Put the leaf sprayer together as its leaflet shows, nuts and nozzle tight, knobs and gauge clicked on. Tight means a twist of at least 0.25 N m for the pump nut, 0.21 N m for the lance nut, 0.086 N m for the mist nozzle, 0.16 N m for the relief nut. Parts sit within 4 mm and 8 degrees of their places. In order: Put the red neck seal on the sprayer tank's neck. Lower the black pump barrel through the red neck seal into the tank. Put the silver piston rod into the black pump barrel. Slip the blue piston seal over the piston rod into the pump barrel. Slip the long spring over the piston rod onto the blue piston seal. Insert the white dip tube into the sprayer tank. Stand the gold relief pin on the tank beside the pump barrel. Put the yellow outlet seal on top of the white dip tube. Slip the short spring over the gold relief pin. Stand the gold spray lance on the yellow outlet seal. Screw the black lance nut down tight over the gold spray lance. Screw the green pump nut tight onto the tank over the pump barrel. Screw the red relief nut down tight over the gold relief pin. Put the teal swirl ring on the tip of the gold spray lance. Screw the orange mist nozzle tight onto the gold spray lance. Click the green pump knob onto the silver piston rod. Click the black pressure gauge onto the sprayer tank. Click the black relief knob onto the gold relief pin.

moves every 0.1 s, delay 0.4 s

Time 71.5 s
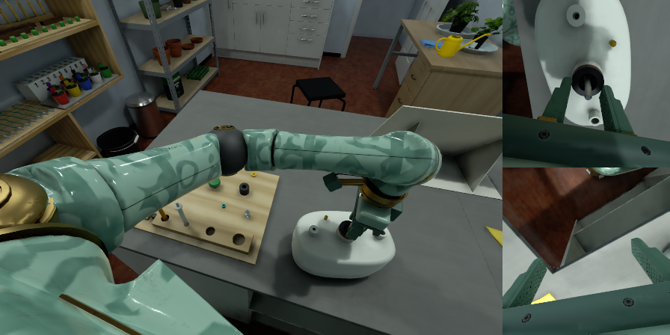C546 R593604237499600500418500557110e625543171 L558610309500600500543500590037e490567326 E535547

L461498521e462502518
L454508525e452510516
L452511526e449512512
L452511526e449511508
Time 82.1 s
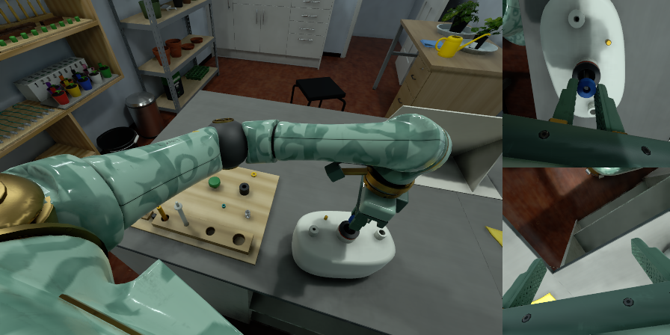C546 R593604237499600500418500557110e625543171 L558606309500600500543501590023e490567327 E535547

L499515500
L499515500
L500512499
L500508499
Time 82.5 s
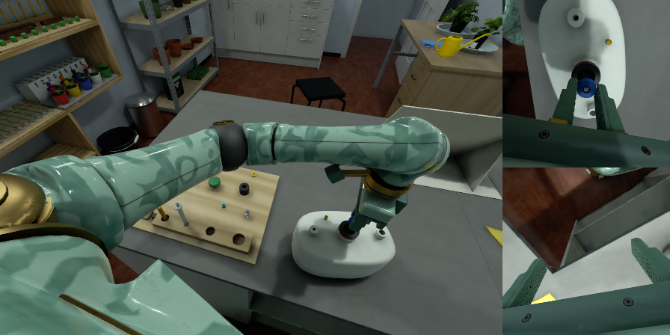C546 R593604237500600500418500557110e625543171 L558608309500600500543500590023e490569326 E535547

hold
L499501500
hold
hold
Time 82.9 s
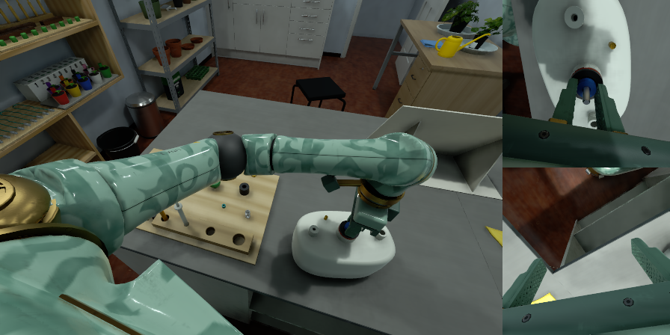C546 R593604237500600500418500557110e625543171 L558614309500600500543501590023e489572325 E535547

L499501500500500500509
hold
hold
hold
L499498500e500502498
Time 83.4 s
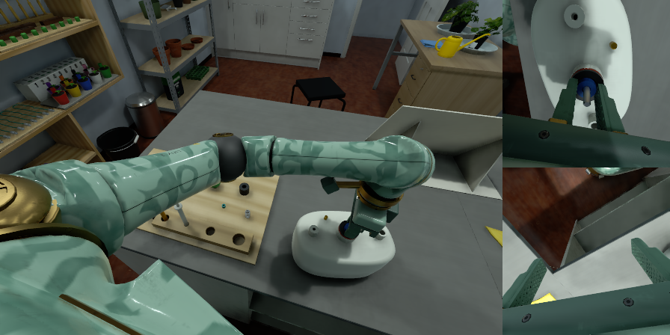C546 R593604237499600500418500557110e625543171 L558614309500600500543500590027e489572325 E535547

L499492500
L500481499
L500470500501500500500
L495467502
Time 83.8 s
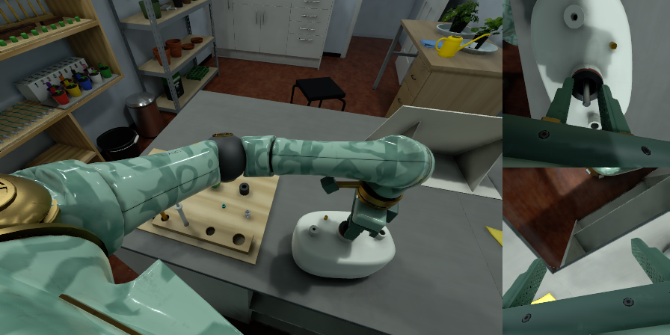C546 R593604237499600500418500557110e625543171 L558614309500600499543501590032e489573324 E535547

L487471505
L476483511
L466502516e468506514
L461516517
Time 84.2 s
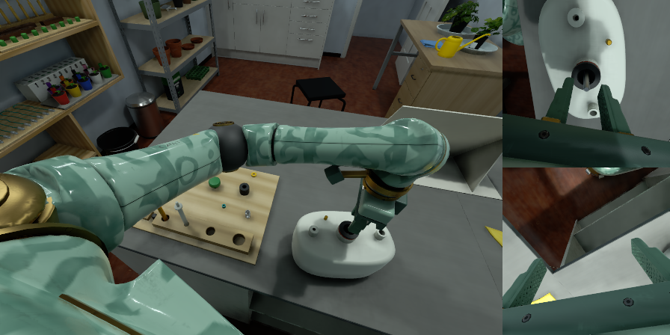C546 R593604237499600500418500557110e624543172 L557604309500600501543500590032e489564328 E535547

L461522518
L461523518
L460524517e456521500
L460524517e456521497
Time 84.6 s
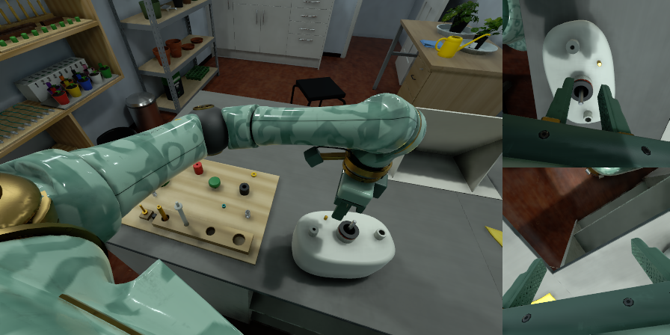C546 R593604237499600500418500557110e625543171 L544602315501600500543499590032e477565334 E535547

L461523518e457518495
L461523518
L461524518
L461523517500500500500
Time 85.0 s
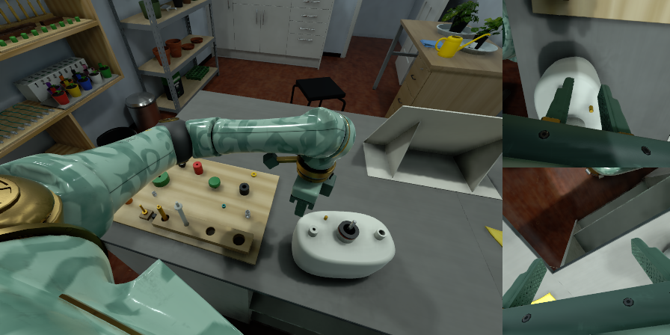C546 R593604237499600500418500557110e625543171 L527613323500600500543500590032e458573335 E535547

L461523517
L467523515
L476524511e477509486
L486520506
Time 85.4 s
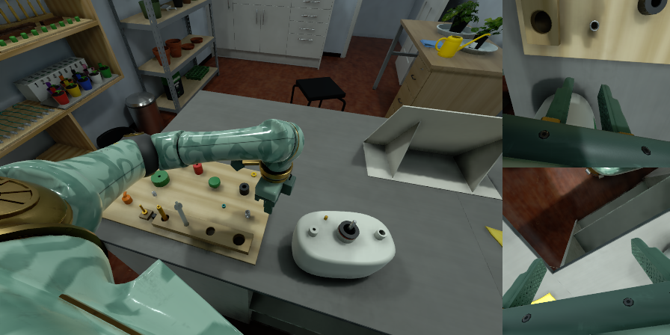C546 R593604237499600500418500557110e625543171 L510623331500600500543500590032e439579331 E535547

L494514503
L498509501
L500503500500500500500
L500500499
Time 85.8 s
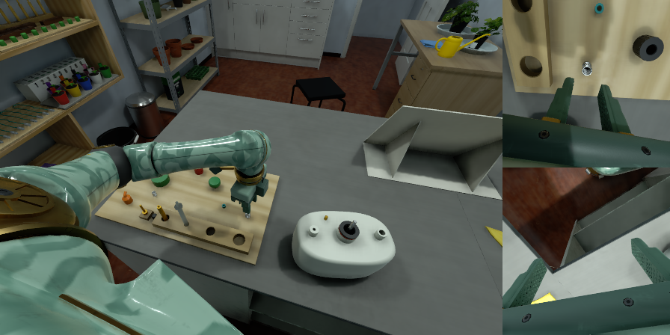C546 R593604237499600500418500557110e625543171 L499633336500600500543500590032e428582325 E535547

hold
hold
L500506500500500500497
L500512500
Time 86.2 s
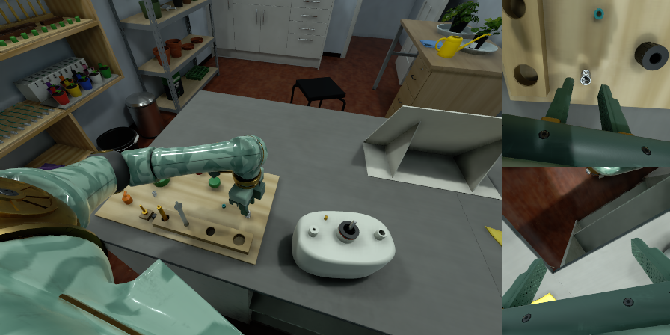C546 R593604237500600500418500557110e625543171 L499635336500600500543500590032e427583325 E535547

L500515499
L500514500
L500511499
L500507499
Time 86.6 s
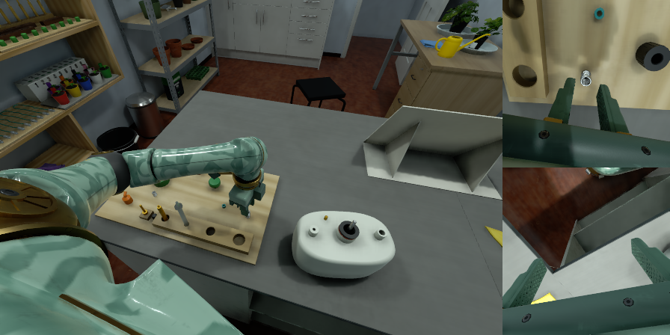C546 R593604237500600500418500557110e625543171 L498638336500600500543500590029e428584324 E535547

L500503500
hold
hold
L500500500500500500471
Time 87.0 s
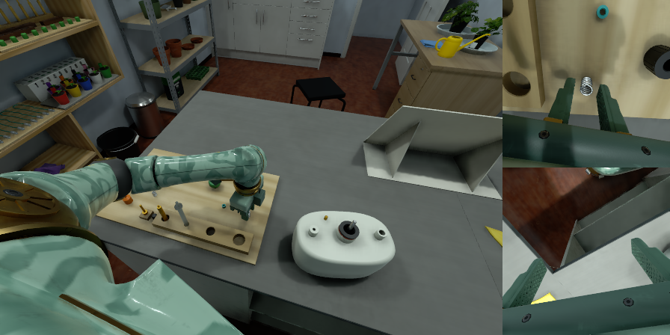C546 R593604237500600500418500557110e625543171 L499643336500600500543500590029e428586322 E535547

hold
hold
hold
hold
L499497499
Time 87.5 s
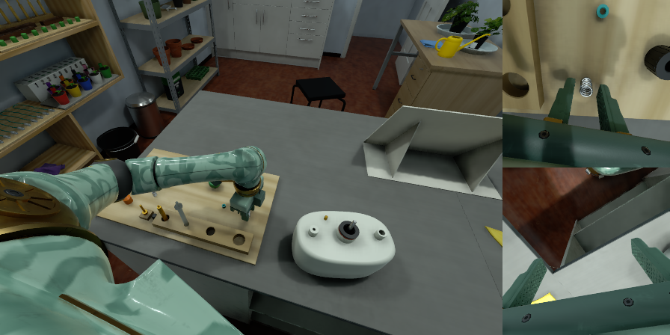C546 R593604237500600500418500557110e625543171 L499644336500600500543500590015e428587322 E535547

L499495500
L500492500
L501489499
L505483497
L511478495
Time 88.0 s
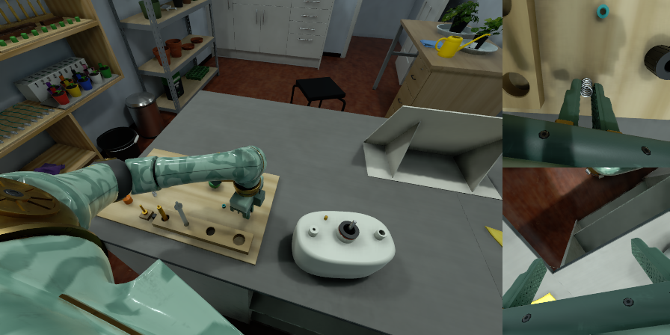C546 R593604237500600500418500557110e625543171 L498643336500600500543500590015e428586322 E535547

L523473489
L532469485
L538466483e540492515
L539466482
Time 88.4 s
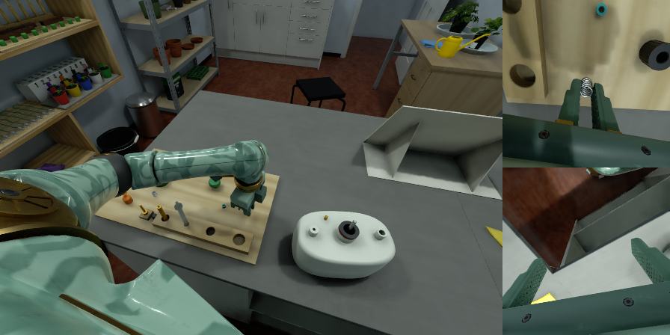C546 R593604237500600500418500557110e625543171 L501636335500600500543499590015e430584325 E535547

L538466482
L538465482
L538466482
L539466482500500500500e546475505
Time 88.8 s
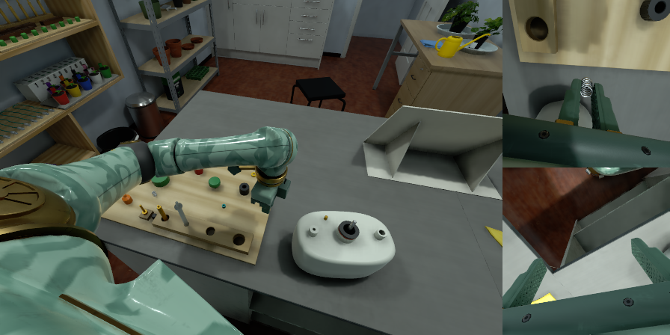C546 R593604237500600500418500557110e625543171 L516622328500600500543500590015e446579331 E535547

L539466482e545474501
L538466482e544472498
L539467482e543472494
L538472483e541477490
